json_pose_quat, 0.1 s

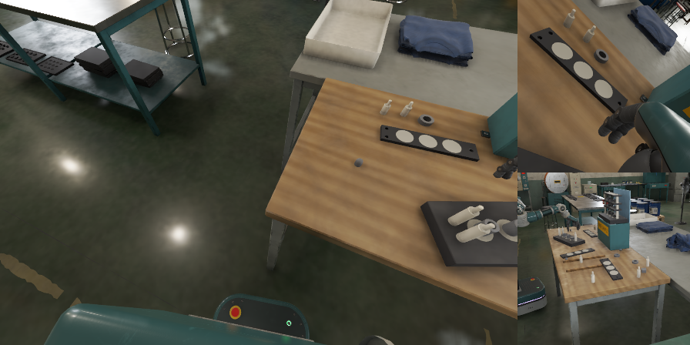R 431 -483 94, -2 1 -100, 100 -2 -2, 73, tips 15 3 124, 24 90 125, 7 90 125, -10 40 64, -22 40 57. Base. Camera 120 6 504, 54 10 -83, 17 -99 0
{"arm": {"position": [0.431, -0.483, 0.094], "rotation": [0.010, -0.714, -0.701, 0.007], "gripper": 0.073, "thumb": [0.015, 0.003, 0.124], "index": [0.024, 0.090, 0.125], "middle": [0.007, 0.090, 0.125], "ring": [-0.010, 0.040, 0.064], "little": [-0.022, 0.040, 0.057]}, "base": [0.000, 0.000, 0.000]}

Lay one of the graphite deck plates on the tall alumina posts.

{"arm": {"position": [0.485, -0.463, 0.090], "rotation": [0.007, -0.729, -0.685, 0.009], "gripper": 0.074, "thumb": [0.015, 0.002, 0.124], "middle": [0.007, 0.091, 0.125], "ring": [-0.010, 0.040, 0.066], "little": [-0.022, 0.040, 0.059]}}
